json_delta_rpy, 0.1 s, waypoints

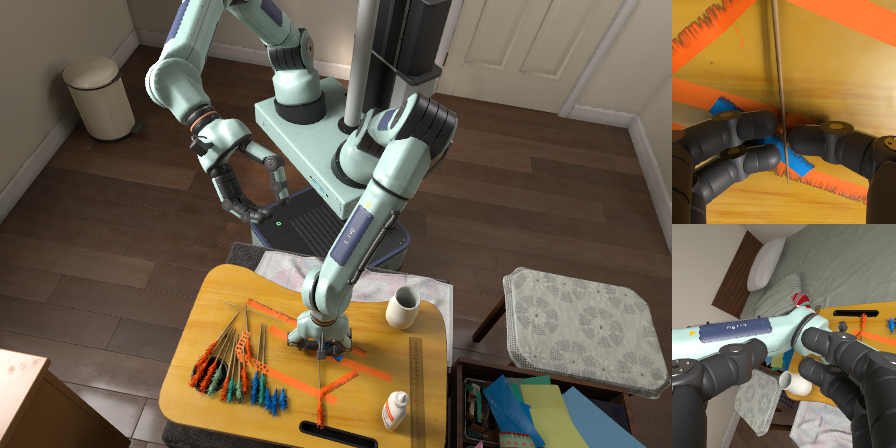R 494 387 665, -18 88 -43, 63 -23 -74, 29, tips 0 -27 177, 15 25 178, -15 25 178. L 459 537 250, 1 0 -100, 83 -56 0, 7, tips 0 15 156, 15 -14 158, -15 -14 158. Camera 756 863 1325, -41 -45 -79, -81 58 9

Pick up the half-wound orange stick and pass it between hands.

{"right": {"position": {"x": 0.0, "y": -0.1, "z": -1.2}, "thumb": {"thumb_x": 0.0, "thumb_y": -0.6, "thumb_z": -0.2}, "index": {"index_x": 0.0, "index_y": -0.5, "index_z": -0.6}, "middle": {"middle_x": 0.0, "middle_y": -0.5, "middle_z": -0.6}}, "left": {"position": {"x": -0.3, "y": 0.2, "z": -1.9}, "rotation": {"roll": -0.1, "pitch": 0.0, "yaw": -0.1}, "grip": 0.06, "thumb": {"thumb_x": 0.0, "thumb_y": 1.8, "thumb_z": 2.1}, "index": {"index_x": 0.0, "index_y": -0.9, "index_z": 1.4}, "middle": {"middle_x": 0.0, "middle_y": -1.0, "middle_z": 1.4}}}
